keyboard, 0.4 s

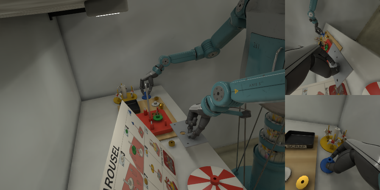R -41 506 1067, -14 88 -45, -95 0 30, 6, tips 15 33 124, 16 64 126, 6 44 66. L 118 436 548, -37 93 -8, 21 0 -98, 3, tips 16 -34 124, 16 -58 125, 6 -45 63. Base. Camera 1338, -6 44 90, 99 13 0

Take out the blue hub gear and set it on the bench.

R> z5 thumb 0 -7 1 index -1 8 1 L> x3
